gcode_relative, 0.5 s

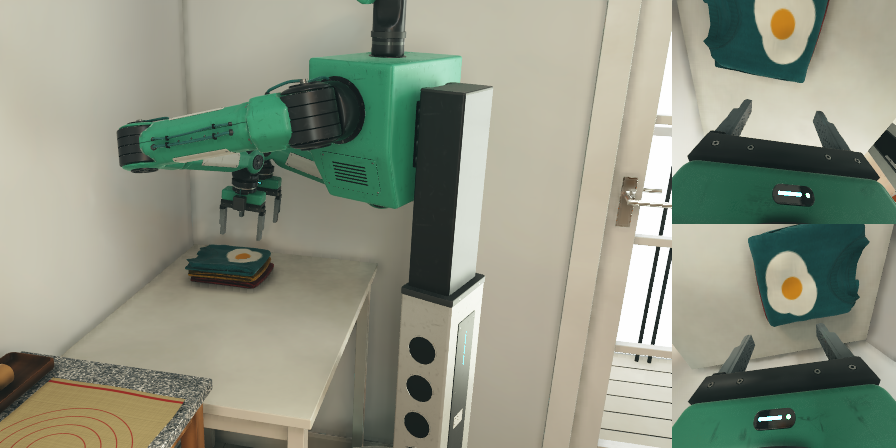R 552 -144 959, 7 4 -100, 91 41 8, 92. L 489 2 960, 8 4 -100, -91 -41 -9, 92. Base. Camera -705 1300 1586, 53 -78 -32, -82 -57 3

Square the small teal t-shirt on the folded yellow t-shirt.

T1 G91 G1 X2.2 Y-1.2 Z-4.8 A-0.3 B0.6 C0.0 S99.3
T2 G91 G1 X2.9 Y-3.6 Z-3.5 A-0.5 B0.5 C0.0 S98.8
